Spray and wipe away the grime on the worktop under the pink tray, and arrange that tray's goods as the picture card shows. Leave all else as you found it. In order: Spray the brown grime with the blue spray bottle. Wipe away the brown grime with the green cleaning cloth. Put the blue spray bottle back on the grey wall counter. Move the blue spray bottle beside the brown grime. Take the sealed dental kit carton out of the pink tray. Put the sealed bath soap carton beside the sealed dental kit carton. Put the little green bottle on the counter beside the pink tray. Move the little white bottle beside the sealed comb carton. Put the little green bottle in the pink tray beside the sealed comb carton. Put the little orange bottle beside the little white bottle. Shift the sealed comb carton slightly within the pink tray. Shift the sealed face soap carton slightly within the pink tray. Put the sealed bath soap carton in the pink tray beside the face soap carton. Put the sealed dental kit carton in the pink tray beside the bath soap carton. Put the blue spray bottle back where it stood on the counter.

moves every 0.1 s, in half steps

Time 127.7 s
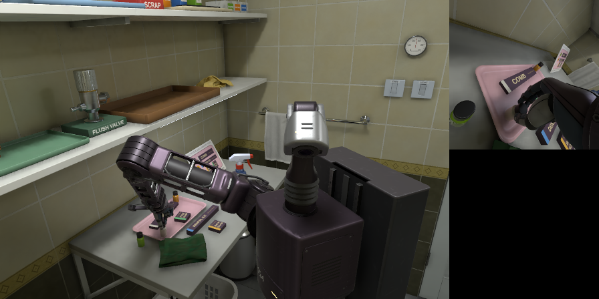C521 R434662486500600500501500600015t512526604i519554605m505554605r492535547l482534543e445567420

Rt500503500i500499500m500499500r500501500l500501500
Rt500499500i500501500m500501500r500499500l500499500
Rt500497500i500503500m500503500r500499500l500499500
Rt500496500i500505500m500504500
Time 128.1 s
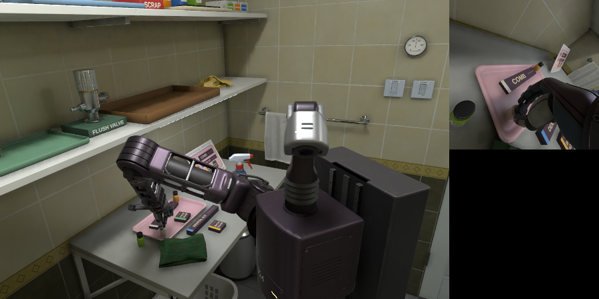C521 R434662486500600500501500600019t512524604i520555605m505556605r492535547l481534543e445567420

hold
Rt500497500m500503500r500500501l500500502
Rt501497500r500499505
Rl501499505
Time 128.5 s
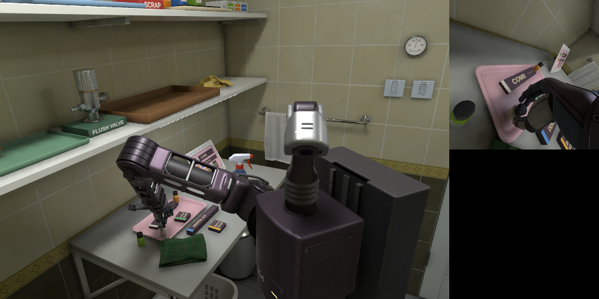C521 R434662486500600500501500600026t512520604i520559605m505559605r492535549l481534544e445567420

hold
R502496501t500499500r500500502l501500502
R503476499r500500502l500500501
R496456494l500500501
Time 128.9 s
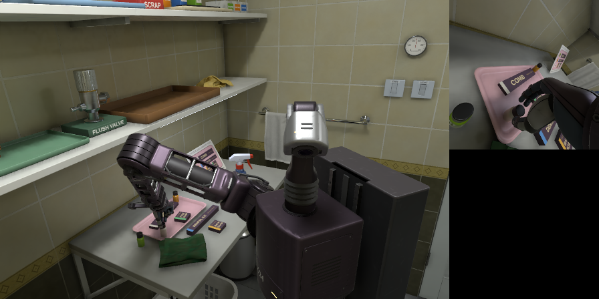C521 R434659486500600500501500600028t513519604i520560605m505560605r492534553l482533548e446566420

R466458474r500500502
R435472454l500500501
R417482439l500500501
R418486442r500500501
